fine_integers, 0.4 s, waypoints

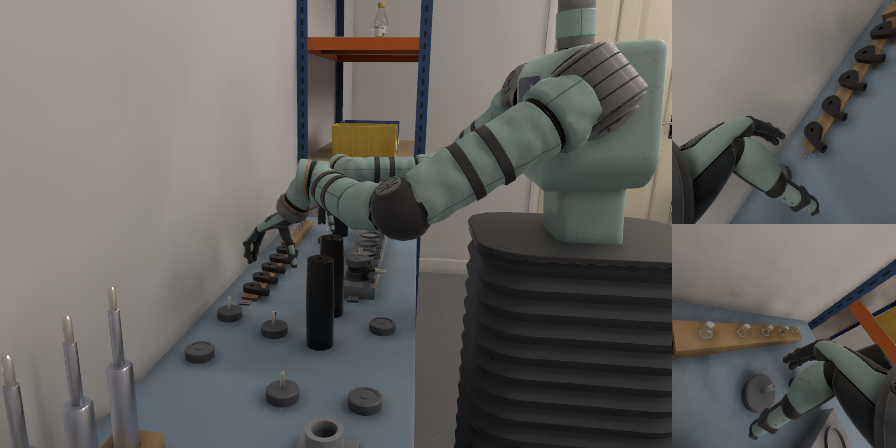R 541 -465 57, -1 0 -100, 50 -87 0, 81, tips 13 -8 104, 18 87 105, 3 86 105. L 571 16 103, 0 -1 -100, -97 22 0, 81, tips 13 8 104, 18 -86 105, 4 -87 105. Base. Camera 287 1020 451, 15 -96 -25, -99 -15 1
54083,-46546,5671,-30313,-8111,84,8060,1259,-811,10396,1784,8664,10509,349,8640,10544,57106,1648,10310,19544,-24521,54,8060,1286,825,10373,1809,-8599,10474,372,-8658,10475,0,0,0

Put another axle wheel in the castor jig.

54092,-46530,5662,-30318,-8110,83,8060,1269,-832,10454,1780,8679,10535,347,8624,10545,60314,15473,10178,24252,-19911,5,8060,1291,829,10373,1806,-8619,10468,375,-8679,10473,2,-2,-2
